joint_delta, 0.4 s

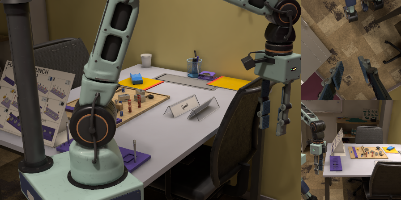R joints 31 12 5 101 -2 67 -25, 426 -200 320, -1 0 -100, 0 100 0, 42. Torso joints 336. Base. Camera -390 -893 762, 51 79 -34, 83 -55 -2

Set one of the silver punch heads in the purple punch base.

R500499500501501499499500 B563451595
